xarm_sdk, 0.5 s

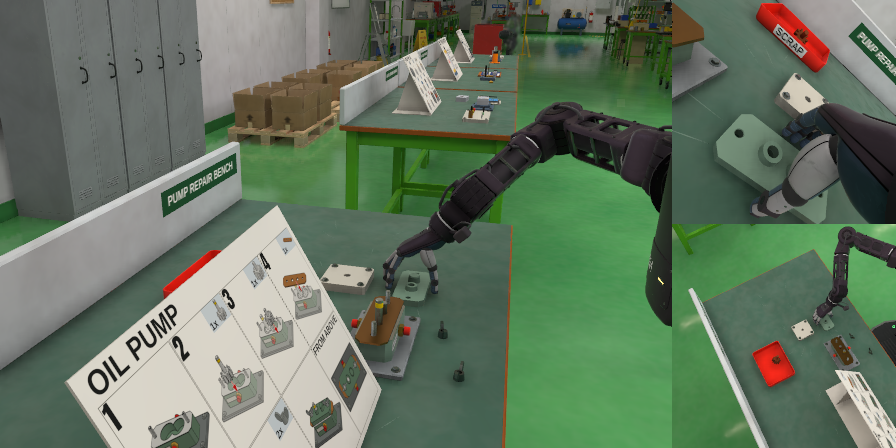R 476 -226 863, 1 6 -100, 100 -2 0, 74, tips 13 -4 104, 17 83 106, 3 83 106, -11 83 102, -23 83 88. Base. Camera 353 841 1375, 23 -91 -34, -97 -25 1
arm.set_servo_cartesian([476.0, -226.5, 863.1, 179.8, -3.7, 88.7])
arm.set_gripper_position(778)
arm.move_thumb(12.7, -3.7, 104.4)
arm.move_index(17.4, 82.5, 105.7)
arm.move_middle(3.1, 82.8, 105.6)
arm.move_ring(-10.9, 82.8, 101.7)
arm.move_little(-23.3, 83.0, 88.4)
base.move(0.0, 0.0, 0.0)

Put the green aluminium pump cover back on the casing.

arm.set_servo_cartesian([475.8, -226.0, 862.8, 179.9, -3.7, 88.7])
arm.set_gripper_position(666)
arm.move_thumb(12.8, 3.5, 104.5)
arm.move_index(17.4, 77.4, 105.8)
arm.move_middle(3.1, 77.2, 105.5)
arm.move_ring(-10.9, 74.2, 101.7)
arm.move_little(-23.3, 77.4, 91.2)
base.move(-0.1, -0.1, 0.0)
